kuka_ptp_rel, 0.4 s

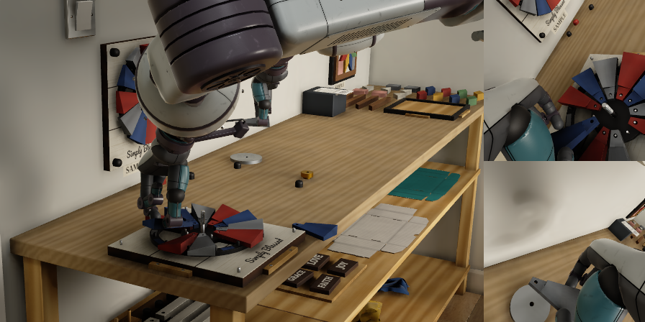R joints 98 34 -98 81 47 -80 103, 857 -212 96, -1 3 -100, 69 -72 -3, 19, tips 24 31 134, 25 84 136, 9 56 78. L joints 77 78 -86 120 42 -49 41, 570 389 56, -6 17 -98, -96 27 10, 18, tips 25 -31 134, 25 -83 136, 9 -56 79. Torso joints 510. Base. Camera -402 1255 531, 65 -72 -27, -74 -67 2

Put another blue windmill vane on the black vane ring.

R: GRIP(3.8)
L: PTP_REL {A1 -0.44, A2 -0.21, A3 -0.09, A4 -0.37, A5 -0.51, A6 0.40, A7 0.25}
L: GRIP(3.4)
